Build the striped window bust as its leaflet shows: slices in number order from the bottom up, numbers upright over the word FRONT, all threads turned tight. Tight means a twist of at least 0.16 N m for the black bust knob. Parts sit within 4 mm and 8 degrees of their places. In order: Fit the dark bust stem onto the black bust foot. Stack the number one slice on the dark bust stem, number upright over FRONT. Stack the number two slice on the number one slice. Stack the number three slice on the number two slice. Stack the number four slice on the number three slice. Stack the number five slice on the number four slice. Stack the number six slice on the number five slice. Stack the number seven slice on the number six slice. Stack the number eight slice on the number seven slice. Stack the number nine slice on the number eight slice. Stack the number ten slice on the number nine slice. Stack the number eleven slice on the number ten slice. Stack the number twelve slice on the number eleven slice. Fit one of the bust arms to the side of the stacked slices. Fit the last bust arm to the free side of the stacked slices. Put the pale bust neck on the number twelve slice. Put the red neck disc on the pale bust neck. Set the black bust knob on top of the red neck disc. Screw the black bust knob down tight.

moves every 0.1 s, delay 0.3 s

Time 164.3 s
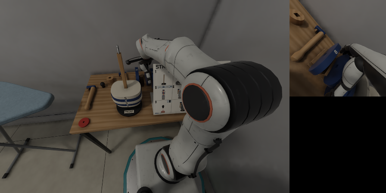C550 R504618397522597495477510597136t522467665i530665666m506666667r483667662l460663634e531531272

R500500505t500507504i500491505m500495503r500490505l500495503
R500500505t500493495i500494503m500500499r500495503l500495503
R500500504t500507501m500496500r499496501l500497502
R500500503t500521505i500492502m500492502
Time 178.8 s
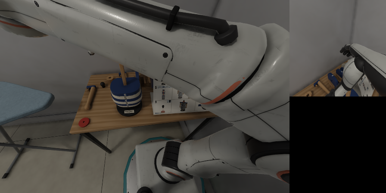C550 R468537357484578560574469560136t521465663i530668664m506669665r482669659l460665633e549532255

R524523551487485487500
R532527548487485488500
R540528544489485489500
R547530539490484490500
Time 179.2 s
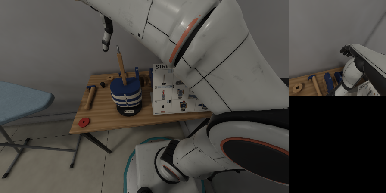C550 R473543378493593536551472581136t521465663i530668664m506669665r482669659l460665633e538530259

R552531532491485491500
R555531526492485492500
R558532520493485492500
R559533515494486492500
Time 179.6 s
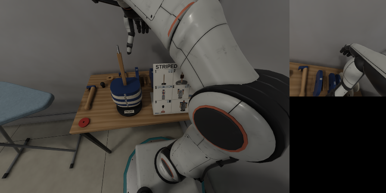C550 R491557394502599515525485596136t521465663i530668664m506669665r482669659l460665633e533530264

R557536509495487493500
R554539504494487493500
R550541501494488494500
R546542499494489494500
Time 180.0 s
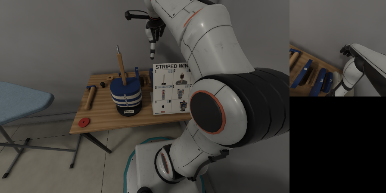C550 R515571402511599504501496600136t521465663i530668664m506669665r482669659l460665633e533530267

R536534497495491495500
R523521497497494497500
R512510498499497498500
R506504499
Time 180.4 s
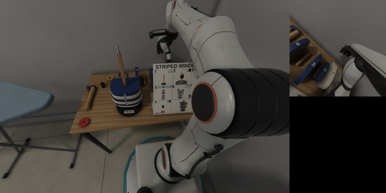C550 R536589401519598497482507598136t521465663i530668664m506669665r482669659l460665633e534531268

R502501499
hold
hold
hold
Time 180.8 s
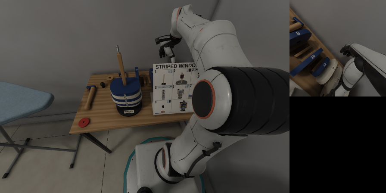C550 R541593401521598496477509597136t521465663i530668664m506669665r482669659l460665633e535531269

hold
hold
R500499499
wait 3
R500509500499500499500t500501501r500497502l500499501
R500520500t500506503i500498501m500498501
R500532501t500501500i499500500m500499500r500498502
R500539501499499500500t500506502i500497501m500498500
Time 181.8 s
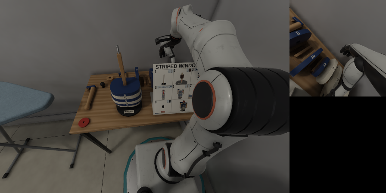C550 R541593401521598496478509597136t521465663i530668664m506669665r482669659l460665633e535531269

R500540500t500510504i500494502m500497501
R500535500t500499500i500500501m500499502
R501525499t500499499i500502499m500501500
R500515499t500503501i500500501m500499500
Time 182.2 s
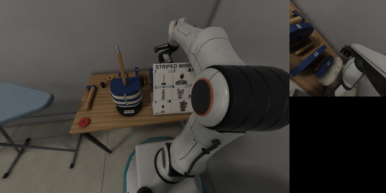C550 R541606401522597494477511597136t521468665i529666664m506667665r482667661l460664634e535531271

R500505499t500497499i500500501m500500501
R500501499t500495498m500500501
hold
hold
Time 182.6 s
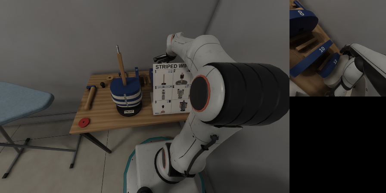C550 R541618401522597494477512597136t521472666i530665665m506666666r482667662l460664634e535531273

R500499501t500504503i500494504m500494504r500495504l500493505
R500499503t500511508i500488508m500489508r500489508l500488509
R500499505t500511507i500487508m500488508r500488508l500489508
R500499505t500508505i500488507m500488507r500487507l500490507
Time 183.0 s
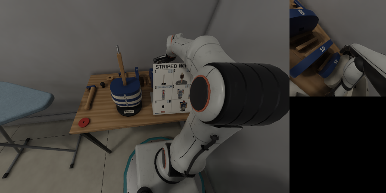C550 R541618401522597494477511597136t521468665i530665666m506666667r482667662l460663634e535531273

R499499504t500497498i500495503m500494503r500494503l500495504
R499500503t500494496m500499500r500495502l500496503
R500501502t501515504i500495501m500498499r500497501
Rt501529507i500490502m500493500r500499501l500499500
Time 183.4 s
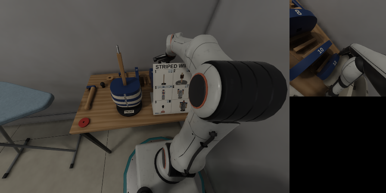C550 R541618403522597494477511597136t521477672i530651676m506653677r482651672l460649645e535531275

Rt501538508i500487502m500490501r500498500l500499500
Rt500530505i500493501m500485502
R500500500i500499499m501478503r500497500l500499501
Rt500525504i500504499m501476504r500494501
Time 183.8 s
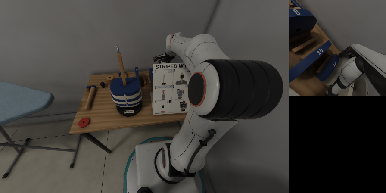C550 R541618404522597494477512597136t521486674i529636680m505656675r482649673l460645646e535532276

Ri500506499
Rt500524504i500507498
hold
Rt500521504i500502499m501479503r501500500
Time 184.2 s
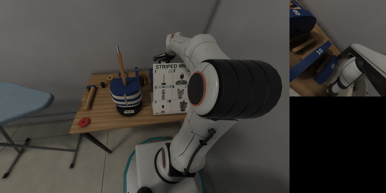C550 R541618404522597493477512597133t521488675i529627682m505657675r482645673l460645647e535532276

Ri499493501m501480503r500509499l498507496
Ri501511498r498514496l497505497
Ri502512498r497514496l495504498
Rt500520503i502513497r498514495l496504498
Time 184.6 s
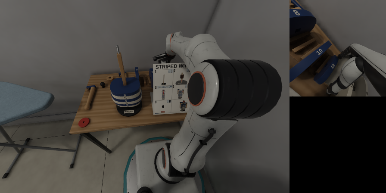C550 R541618404522597493477512597134t521487675i529628682m505657676r482645673l460645647e535532276

Ri501514496r499514494l497504497
Ri500514496r499514494l498504497
Ri500513496r499512494
Ri500510496m501477503r500508496l499504497
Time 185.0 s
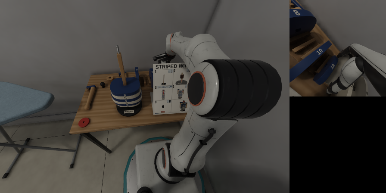C550 R541618404522597493477512597136t521488675i531638680m505658676r479664668l455651643e535532276

hold
hold
hold
hold
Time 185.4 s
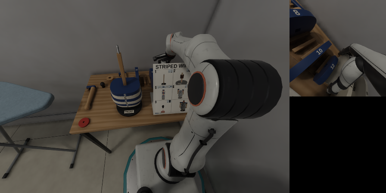C550 R541618404522597493477512597136t521488675i531655674m505658676r478679661l455651643e535532276

hold
R500495499
R500491499
R500486499
R500486500
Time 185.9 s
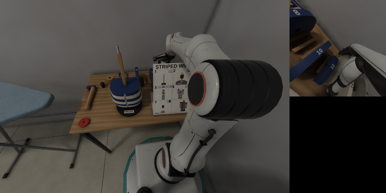C550 R541618404522597494477512597136t521488675i531658673m505658676r479679660l455651644e535532276

R500489500
hold
hold
hold
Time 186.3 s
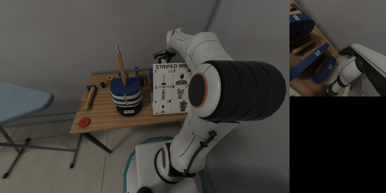C550 R541613404522597494477511597136t522488675i531658673m505658676r479679660l455651644e535531275

R500490499
R500479499501501500500
R498463498502503500500
R495453496503506500500
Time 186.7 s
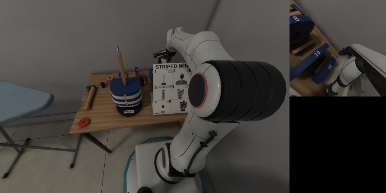C550 R541613404522597494477512597136t522488675i531658673m505658676r479679660l455651644e535531275

R489445492506512501500
R482446487510518503500
R475449485512520506500
R470455484512520508500
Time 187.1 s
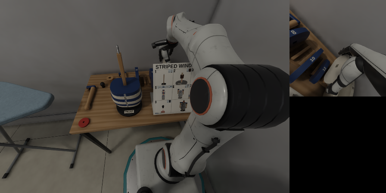C550 R539596403522598496484507598136t522488675i531658673m505658676r479679660l455651644e535531271

R466463485512519510500
R462466484512518511500
R459468483513517512500
R458470483513517513500
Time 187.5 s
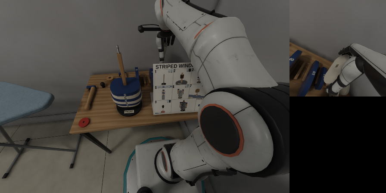C550 R527576398513599509515490598136t522488675i531658673m505658676r479679660l455651644e535530259

R458468481514515513500
R458466480515514513500
R460463478516513512500
R464461476517513511500
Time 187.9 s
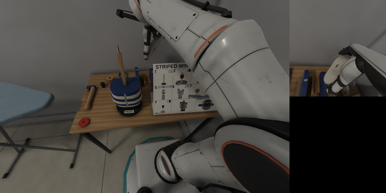C550 R509562392500596528544475586136t522488675i531658673m505658676r479679660l455651644e539531251

R468459474517512511500
R472459472518511512500
R477462470518510512500
R480465468518509512500
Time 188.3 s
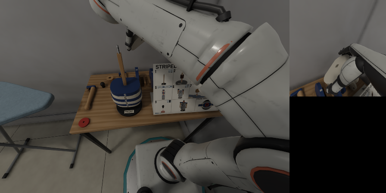C550 R492544384494584554566462565136t522488675i531658673m505658676r479679660l455651644e544532249

R482469465518508513500
R485476462518507514500
R487486459517507516500
R489497455516506517500
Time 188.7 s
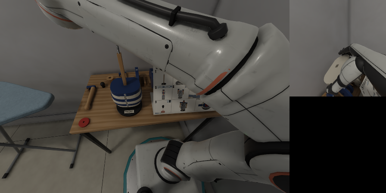C550 R482526371491562578582460541136t522488675i531658673m505657676r479679660l455651644e548532252

R492514453514505518500
R495527454512504518500
R496527464509503514500
R498518478505502508500
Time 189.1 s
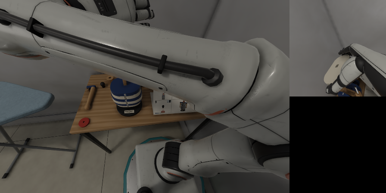C550 R476520353488536593593472522136t522488675i531658673m505658676r479679660l455651644e551532256

R499510490502501504500
R500505497
hold
hold
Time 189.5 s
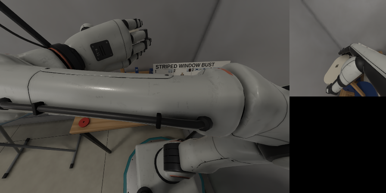C550 R474529339487521597598488516136t522488675i531658673m504658676r479679660l455651644e554532259

hold
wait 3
R502500501
hold
hold
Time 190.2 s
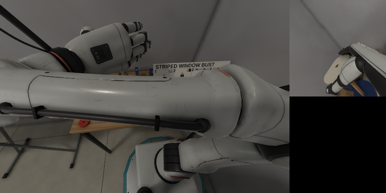C550 R474529339487521597598488516136t522488675i531658673m504658676r479679660l455651644e553532259

hold
R499504500499499499500
R497510499499499498500
R498516499501500500500
R501519499503500503500
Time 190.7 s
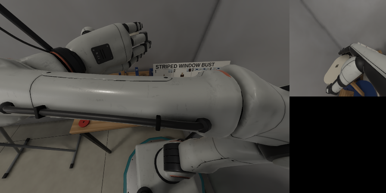C550 R474530339487521597598488516136t522488675i531658673m504658676r479679660l455651644e554532259

R504519498504500506500
R505517497505500507500
R503512498504500504500
R501507500501500501500
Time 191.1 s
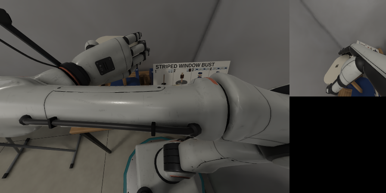C550 R474537339486518597598489516136t522488675i531658673m504658676r479679660l455651644e554532259

R498503503
R496502504
R497501503497500498500
R500500501495500495500
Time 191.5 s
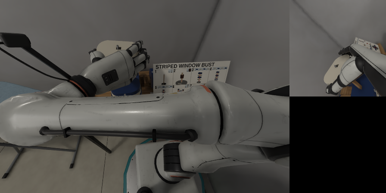C550 R474541338485513598598494516136t522488675i531658673m505657676r479679660l455651644e554532259

R500501501494500494500
R501501500495500494500
hold
R501500500
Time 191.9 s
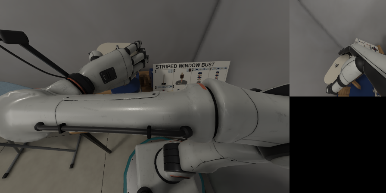C550 R473542339486518597598490516136t522489675i531658673m505658675r479679660l455651644e553532259

hold
hold
R501510500
R501524500
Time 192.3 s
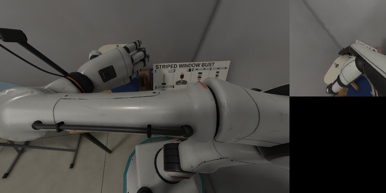C550 R473543339486522597598486517136t522489675i531658673m504658675r479679660l455651644e553532259

R501538500
R501548500
R500553500
R500553500
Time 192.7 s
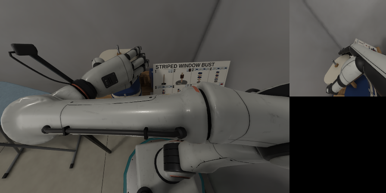C550 R473551339486522597598486517136t522489675i531658673m504658675r479679660l455651644e552532259

R501546500
R501536500
R501522500
R501511500
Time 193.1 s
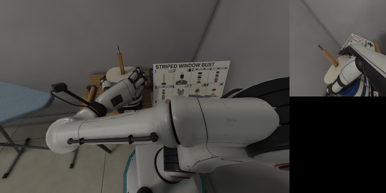C550 R473573339487520597598486516136t522489675i531658673m504658675r479679660l455651644e546531260

Ri500497501r499502499l498504497
R501500500
Ri500497501
R501499500499500500500i500497502
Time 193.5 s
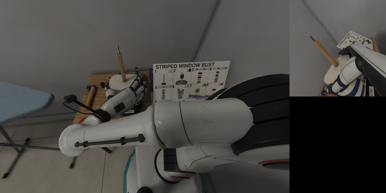C550 R473582339487521597598486516136t522489675i531657673m505658675r479679660l455651644e542531260

Ri500497502
R501500500t499514503i500498501m501484503l499503498
Rt500505501i500501499m500495501l500501499
Rt500499500i500503498m500501500
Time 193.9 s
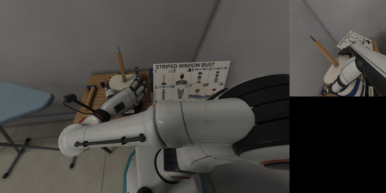C550 R473582339487522597598486517136t522489675i531653675m505658676r478681659l454651644e542531260

Rt500499499i500506497m500501499r500501499l500502499
Rt500498499i500509496m500502499r500502498l499506496
Rt499498498i501512494m500502498r500503497l499505497
Rt499494497i500513493m500506495r501502497l500507495
